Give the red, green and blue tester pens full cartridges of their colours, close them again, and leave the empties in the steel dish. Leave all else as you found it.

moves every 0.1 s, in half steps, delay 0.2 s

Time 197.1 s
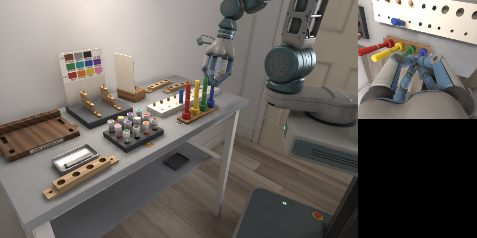C529 R536576460483597481595521521009t500486658i514500657m500514656r486500657e589481425

R501492502517408519500m500501500r499500500
R500496500517400519500t500498501i502500501r499500501
R500498500517398519500i502500501m500501501
R500500500518396521500m500501501
R500500500518396521500m500501501r499500500
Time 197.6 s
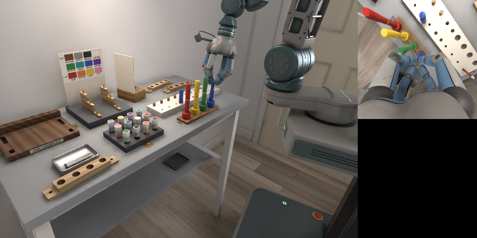C529 R536574460483597481555525580016t500483657i517500657m500517656r482500657e592481427

R500500500520398520500i501500500m500501501
R500500500520398520500
R500500500518398521500
R501500502518396521500
R501500502520396520500
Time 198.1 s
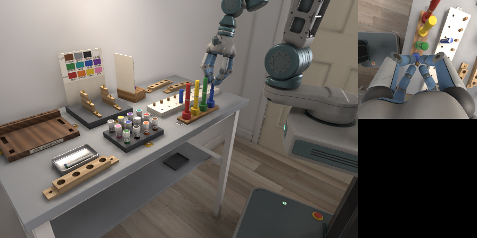C529 R536574460483597482460510591018t500482658i518500657m500519657r481500657e596481430

R500498500520398520500
R500500500518398521500
R500500500518396521500
R500500500520396520500
R500500500520398520500
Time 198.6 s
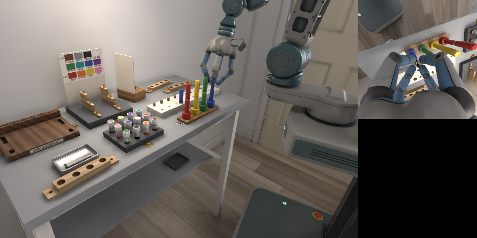C529 R536574460482597481403485517018t500482658i519500657m500519657r481500657e601481436

R500500500520398520500
R500498500520398520500
R500498500520398520500
R500500500518396521500
R498500501518396521500
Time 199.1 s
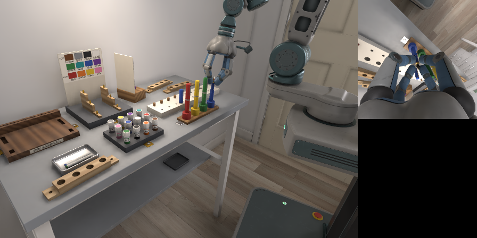C529 R536574460482597482436474427018t500482658i519500657m500519657r481500657e604481442

R500500500520398520500
R500500500520398520500e506500513
R500502500520398520500
R500508500520398520500
R501514502517404519500
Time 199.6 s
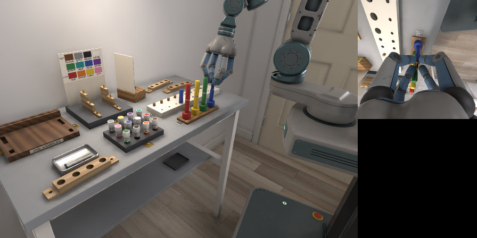C529 R535574460482597481529487405018t500482658i519500657m500519657r481500657e607481447

R500512500509440511500
R500504500504478505500
hold
hold
R500500500499504498500t500505500i495500500m500495500r504500500
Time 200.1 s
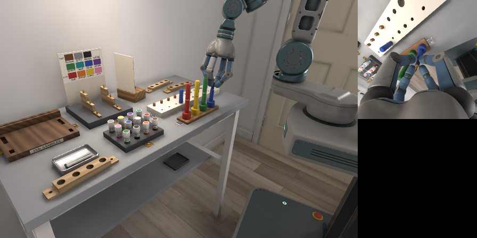C529 R535576460482597481582504443018t500482658i519500657m500519657r481500657e607481451

R500500500499506498500
R500500500498506501500t500506500i495500500m500495500r504500500
R500500500497510499500t500506500i495500500m500495500r504500500
R500500500495530494500t500501499i500500499m500500499r505500500
R499502498491552489500t500505497i494500497m500492496r506500497
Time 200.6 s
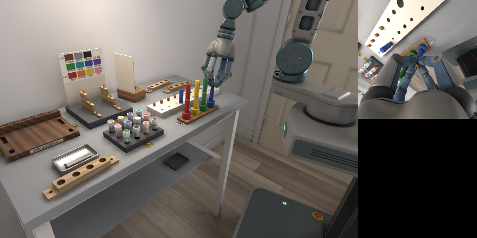C529 R536576460482596481580503440010t500486658i515500658m500515658r484500657e607481451

R500502500485576485500t500509494i487500492m500485491r512500492
R500500500483594481500t500513493i481500489m500480489r517500489
R500500500482600479500i482500490
R499498498481602482500
R500498500481602482500i483500491r515500492
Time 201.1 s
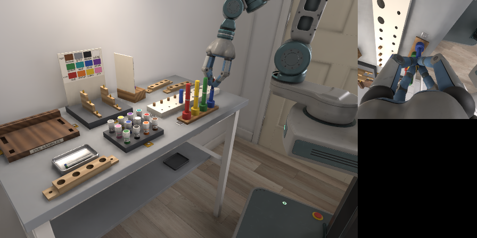C529 R536576460482597481536488407007t500488657i513500657m500514657r487500656e606481448

R500500500480602480500
R499500498480602480500e484500474
R500498500480602480500
R499498498480602480500
R500500500480600480500
